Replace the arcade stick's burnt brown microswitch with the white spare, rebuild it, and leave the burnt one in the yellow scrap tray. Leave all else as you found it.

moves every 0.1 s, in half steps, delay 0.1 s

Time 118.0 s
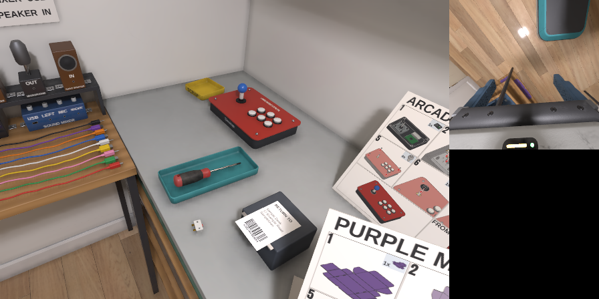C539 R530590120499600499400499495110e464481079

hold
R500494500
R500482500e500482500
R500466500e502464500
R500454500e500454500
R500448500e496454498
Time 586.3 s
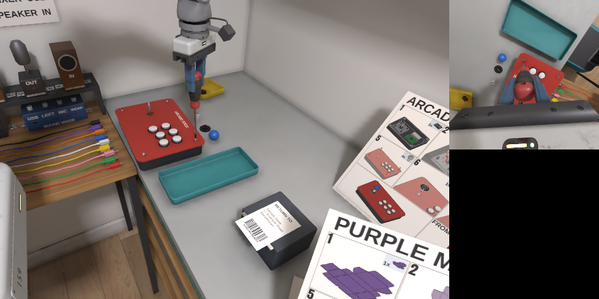C539 R487586413500600500451500413031e440478349

R502508498500544502500
R502504498502590500500
R500502498500612500500
R500502498500616500500
R500502498500616500500
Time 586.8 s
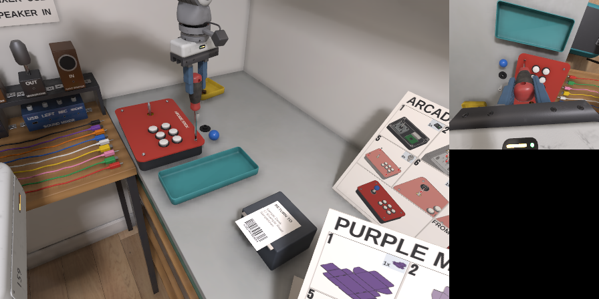C539 R487587413500600500423500436031e441479350

R500502496502616500500
R498502496502616500500
R498502498500616502500
R498502500500616502500
R498502500500616502500
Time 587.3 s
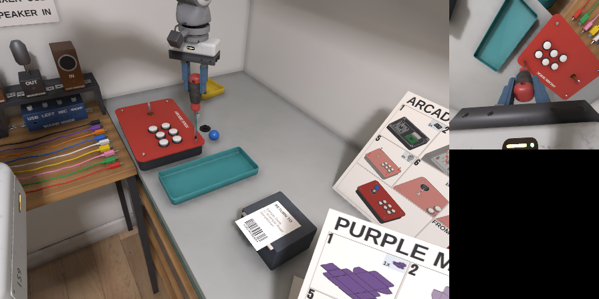C539 R487587413500600500407500538031e441478349

R498502500500616500500
R498502500500616500500
R498502500500616502500
R498502500500616502500
R498502502500616500500
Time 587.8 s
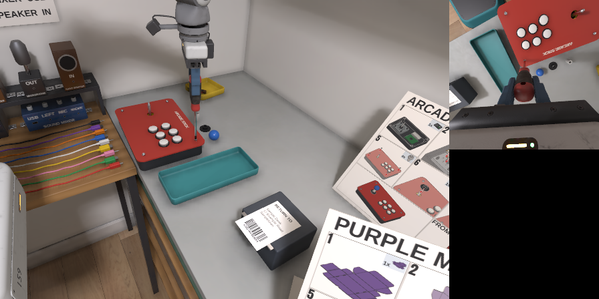C539 R487587413500600500479500598031e440478349

R498502502500616500500
R500502502502616500500
R500502502502616502500
R500502502500616502500
R500502502500616500500
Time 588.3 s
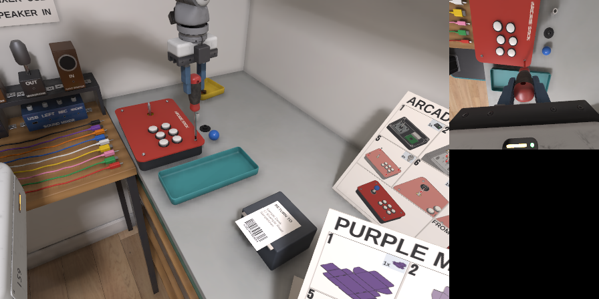C539 R486587413500600500576500564031e440478349

R500502502500616500500
R500502502502608500500
R502502500500568500500
R500502500500526500500
hold
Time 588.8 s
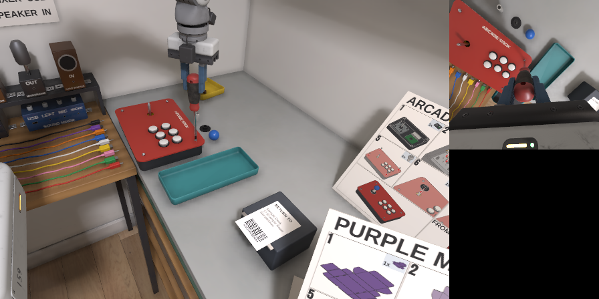C539 R486587413500600500594500466031e440478350

hold
R500494500
R500488500500490500500
R500488500500450500500
R498494498500408500500
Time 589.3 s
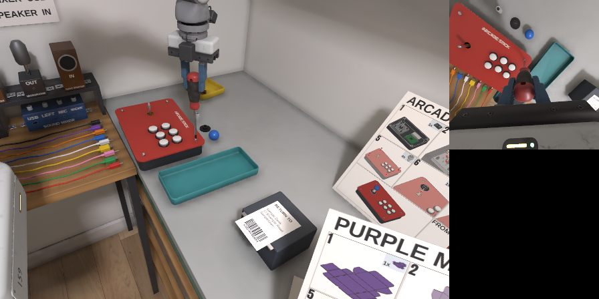C539 R486586414500600500594500466031e440478349

R498498498500388500500
R498500498500386500500
R500498496500384500500
R500498496500384498500
R500498498500384498500
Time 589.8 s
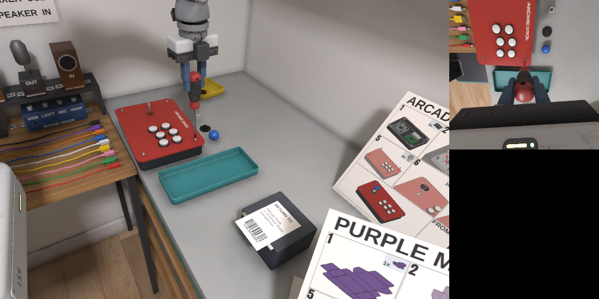C539 R486586413500600500574500567031e440477349

R500500498498384500500
R502500498498384500500
R502500498500384500500
R502498500500384500500
R502498500500384498500
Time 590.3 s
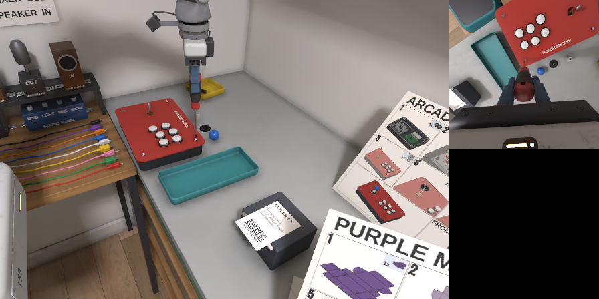C539 R487586412500600500475500597031e440477349

R502500500500384498500
R502500500500384500500
R502498500498384500500
R502498502498384498500
R500500502500384498500
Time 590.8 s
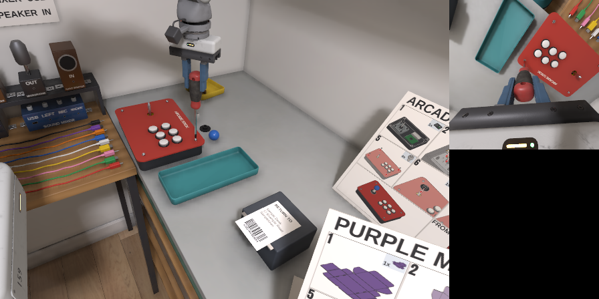C539 R487586413500600500406500534031e440478349

R500500502500384500500
R500500502500384500500
R500498502500384500500
R498498502500384498500
R498500502500392498500
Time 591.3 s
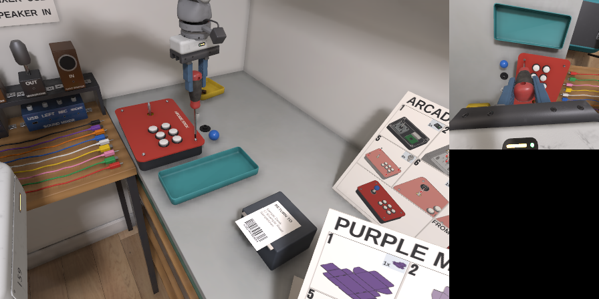C539 R487586413500600500434500425031e441478349

R500506500500432500500
R500512500500484500500
R502510498500544500500
R500502498500592500500
R500502498500612500500
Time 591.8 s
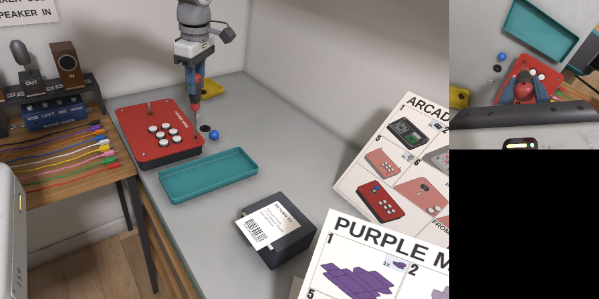C539 R487587413500600500448500415031e441479350

R500502498500616500500
R500502496502616502500
R500502496502616502500
R498502498500616502500
R498502500500616500500
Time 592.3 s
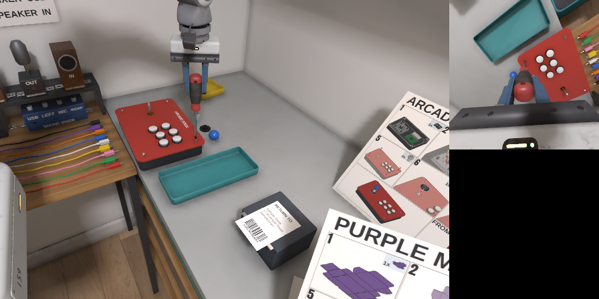C539 R487587413500600500400500506031e441478349

R498502500500616500500
R498502498500616502500
R498502500500616502500
R498502500500616500500
R498502500500616500500
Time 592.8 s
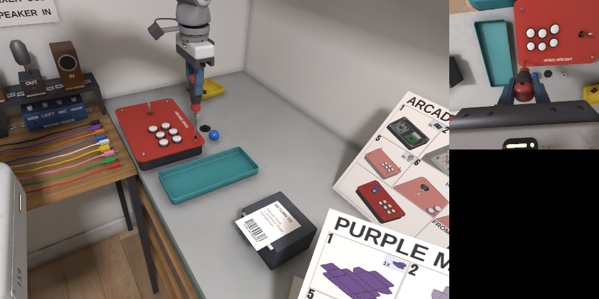C539 R487587413500600500449500586031e441478349

R498502500502616502500
R498502500502616502500
R498502502500616500500
R498502504500616500500
R500502502500616502500
